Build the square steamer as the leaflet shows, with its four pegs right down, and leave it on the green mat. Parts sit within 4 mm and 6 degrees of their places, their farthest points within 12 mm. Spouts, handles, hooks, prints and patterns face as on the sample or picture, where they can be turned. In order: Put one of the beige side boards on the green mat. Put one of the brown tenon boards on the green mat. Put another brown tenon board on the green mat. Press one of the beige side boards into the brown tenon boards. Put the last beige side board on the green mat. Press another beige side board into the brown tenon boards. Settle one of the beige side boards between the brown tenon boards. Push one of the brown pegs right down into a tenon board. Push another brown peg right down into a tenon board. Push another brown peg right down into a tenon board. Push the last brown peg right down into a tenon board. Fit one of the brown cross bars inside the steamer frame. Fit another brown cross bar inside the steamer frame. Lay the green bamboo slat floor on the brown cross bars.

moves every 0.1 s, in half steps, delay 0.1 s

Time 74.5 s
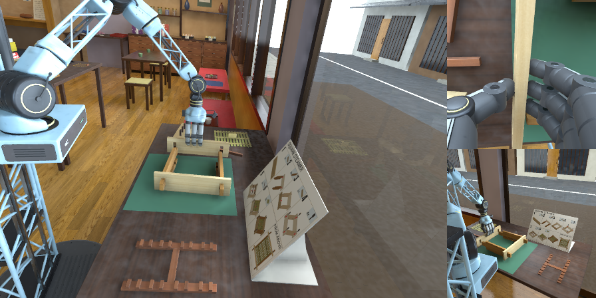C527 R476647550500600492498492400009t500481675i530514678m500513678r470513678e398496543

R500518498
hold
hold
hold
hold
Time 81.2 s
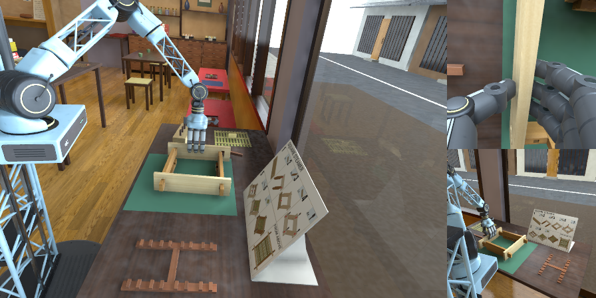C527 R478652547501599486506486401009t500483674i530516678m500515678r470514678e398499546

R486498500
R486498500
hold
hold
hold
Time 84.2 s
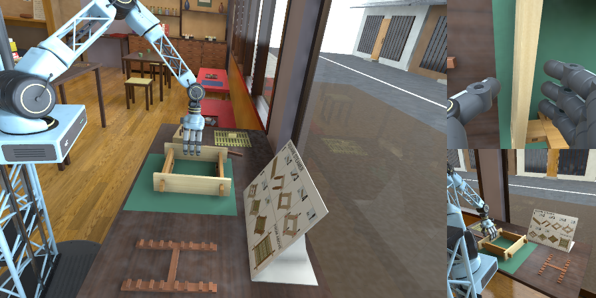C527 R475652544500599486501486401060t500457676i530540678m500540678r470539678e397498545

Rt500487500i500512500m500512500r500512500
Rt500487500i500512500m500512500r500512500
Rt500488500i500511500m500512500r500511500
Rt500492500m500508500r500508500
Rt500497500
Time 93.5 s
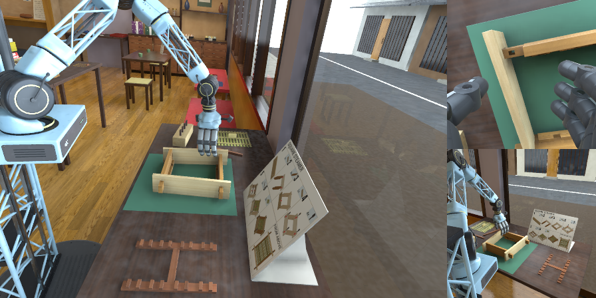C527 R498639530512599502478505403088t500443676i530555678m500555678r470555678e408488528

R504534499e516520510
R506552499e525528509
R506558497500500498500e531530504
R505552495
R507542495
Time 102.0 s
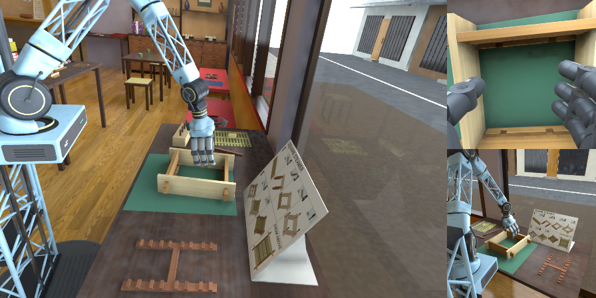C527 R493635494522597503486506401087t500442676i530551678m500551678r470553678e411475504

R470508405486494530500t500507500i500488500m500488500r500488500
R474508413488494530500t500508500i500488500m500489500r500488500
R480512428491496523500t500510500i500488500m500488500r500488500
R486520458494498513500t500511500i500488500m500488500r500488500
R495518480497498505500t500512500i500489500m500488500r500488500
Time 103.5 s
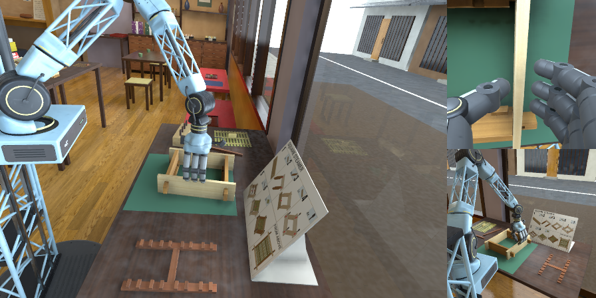C527 R486644470499600493492493401020t500478674i530521677m500521677r470521677e423484505

R498538502t500495502i500503501m500503501r500504501
R500530500
R500516498t500498501
Rt500499501
R498500500
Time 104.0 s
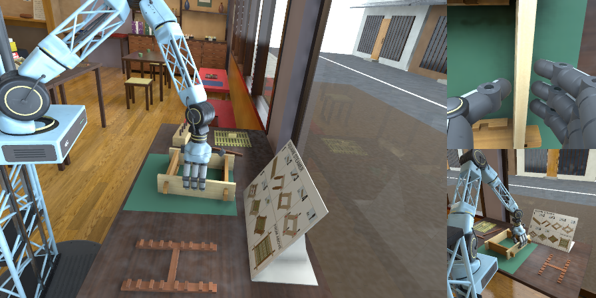C527 R486651470499600493492493401026t500474675i530524678m500523678r470524678e427488505

hold
Rm500499500
Rt500504500i500496500m500496500r500496500
Rt500505500
Rt500505500i500496500m500496500r500496500
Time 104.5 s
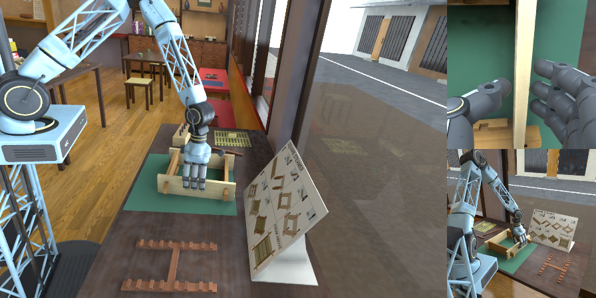C527 R486651470500600493492493401023t500475676i530522678m500521678r470523678e427488505

Rt500505500i500496500m500496500r500496500
Rt500505500i500496500m500496500r500496500
Rt500505500i500496500m500496500r500496500
Rt500499500i500496500m500495500r500496500
Rt500499500i500496500m500501500r500496500
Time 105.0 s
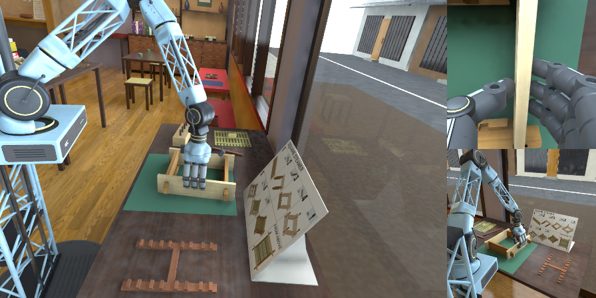C527 R486651470500600493492493401014t500479676i530515678m500516678r470516678e427488505

Rt500504499i500499500m500499500r500499500
Rt500516494i500495498m500494498r500495498
Rt500526488i500490495m500488495r500490495
Rt500528486i500487494m500485494r500487494
R496500501i500486494r500487494
R492500501r500486495
R488500502
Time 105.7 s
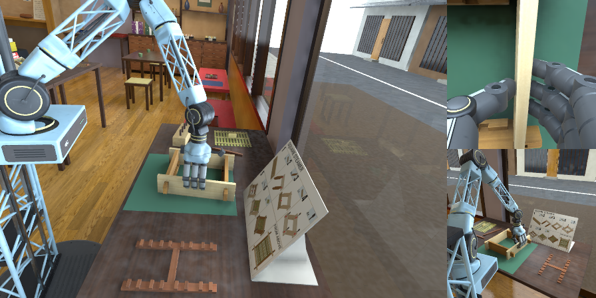C527 R485652470500600493492493401009t500483675i530515677m500515678r470515677e427488505

R488500500
R486500500
R486500502
hold
hold
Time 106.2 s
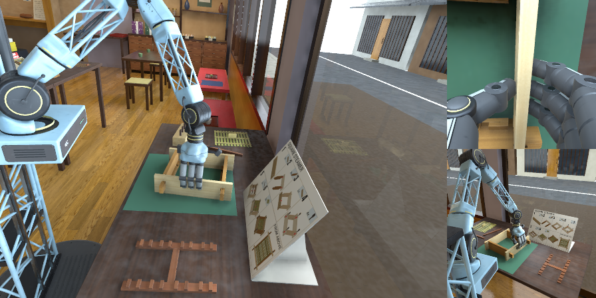C527 R482651471500600493492493401009t500483675i530515677m500515678r470515678e425486505

hold
R500500498
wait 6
R500498500
R500482500
R500462500
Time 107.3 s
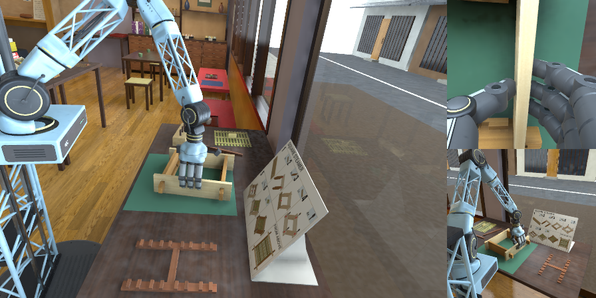C527 R482651471499600493492493401009t500483675i530515677m500515678r470515678e425486505

R498440500
R500428500
R500436500
R500456500
R502478500
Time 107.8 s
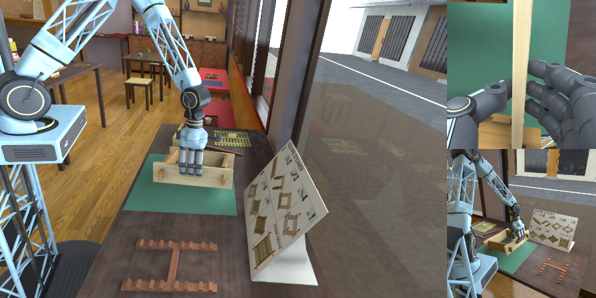C527 R482636471500600492492492401009t500482676i530514677m500514677r470514677e414477505

R502490500t500528486i500489496m500487495r500488495
R500496500
hold
R500502500t500523489i500494498m500488496r500494498
Rt500512496i500503502m500500501r500505503
R500498500t500485507i500547508m500522506r500542508
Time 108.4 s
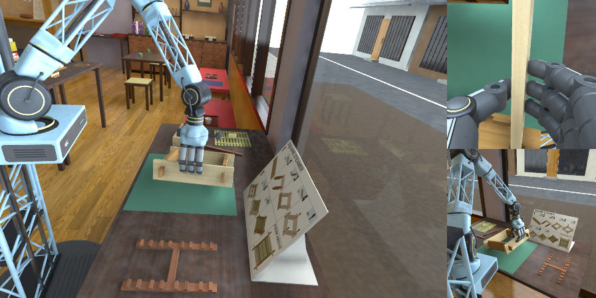C527 R482635471499600492492492401009t500481676i530514677m500514677r470514677e414477505

Rt500448507i500577500m500554506r500588494
Rt500431501i500597479m500557502r500596480
Rt500445496m500548497r500570473
Rt500464491m500531493
Rt500481494i500515489m500518495
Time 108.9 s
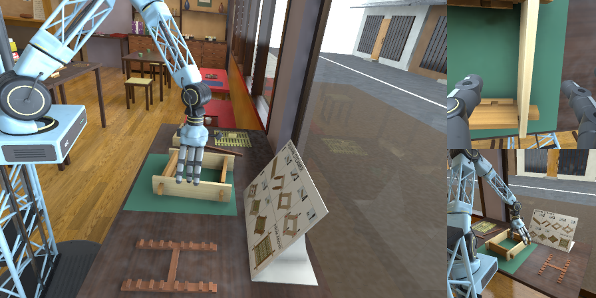C527 R482635471500600493492493401132t500422681i530615665m500577682r470617664e414477505

Ri500507494m500510497r500505496
R498498502t500496498m500501499
R498492512500496500500t500503499m500495499
R494484529502492498500t500507499m500491499
R490486558501484492500t500509499m500490499
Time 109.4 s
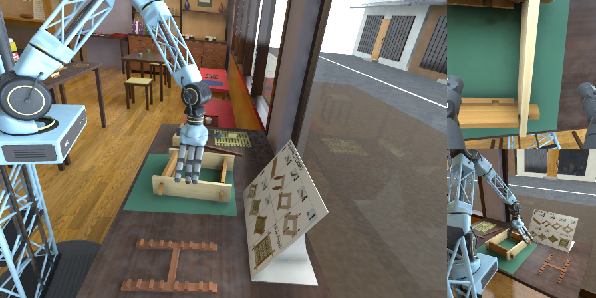C527 R482634472500600493493493400152t500410676i530624657m500587679r470623659e413477505

R485494583502476484500t500510500m500490500
R480500600504472473500t500509500m500490500
R478500604508470469500t500508500m500489500
R480498588508474471500t500507500m500489500
R486498573507478475500t500506499m500489500e481476466
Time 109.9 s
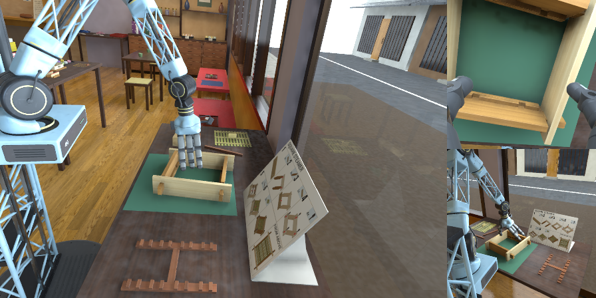C527 R478633494518598498514495401124t500424676i530625657m500571678r470623659e401469504

R487500566505480479500t500507499m500489500e496480458
R485498577505478481500t500508499m500489500
R485496593505474481500t500508500m500488500
R482498603502470488500t500509500m500488500
R481500610499468494500t500509500m500488500
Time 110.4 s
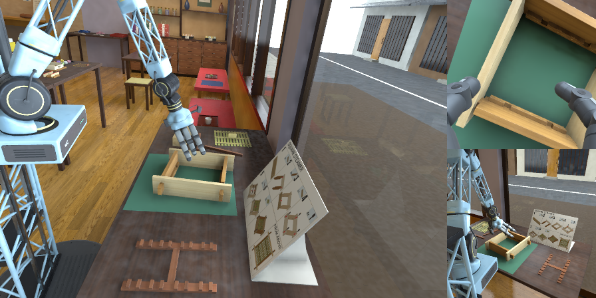C527 R474632518538592509536494407094t500435676i530625657m500552678r470623659e399465496

R483498611497470496500t500510500m500488500
R483498609498470498500t500510500m500488500
R483498607498470498500t500509500m500488500
R485498607497470496500t500509500m500488500
R483498607495468497500t500510500m500488500
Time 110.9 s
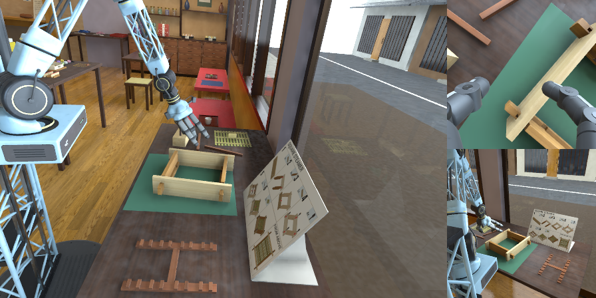C527 R469632548537591517561490421064t500448676i530625657m500534678r470623659e392468511

R483498607495468495500t500511500m500490500
R483498607497470494500t500512500m500495500
R485498607497470496500t500512500m500497500
R485498607492470501500t500512500
R485498607485470508500t500512500e463536570
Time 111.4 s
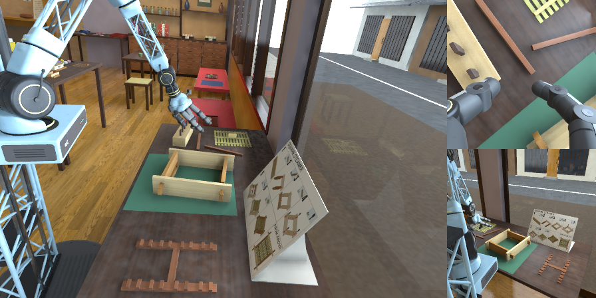C527 R465632577534591523581485443038t500463676i530625657m500524678r470623659e384475527

R485498607480470513500t500504500m500499500e472546573
R489498607474470518500t500506498i500497503m500487496r500500499e484558573
R487496609473470520500t500501500i500501500m500499500r500502498
R485498607473470520500t500504500
R488500601478472515500i500501499m500506502
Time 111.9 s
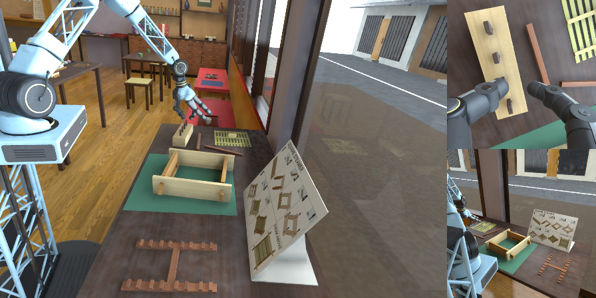C527 R460631607515599509595488471023t500471675i530624657m500518677r470620661e381491546

R489504592485474510500t500501500m500502500
R490512570493478507500t500507498i500498502m500489496r500501499
R493526535t500501500i500501499m500501500r500503497
R499526510500496500500t500501500i500501499m500499500
Rt500499501i500502498m500507502r500505496
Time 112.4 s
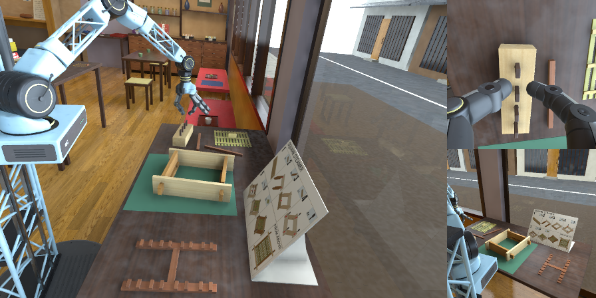C527 R458634624507600500599493490017t500476675i530623659m500516676r470621661e384503555

R500502500502500500500m500504501
hold
Ri500503497r500501499
R498498500
hold
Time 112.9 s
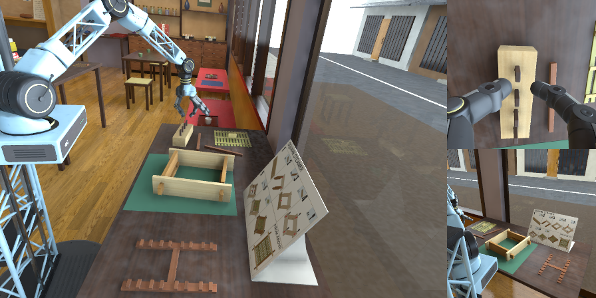C527 R458636624507600500599493490024t500475676i530622659m500522678r470625657e385504555

R498496500
hold
hold
hold
hold
hold
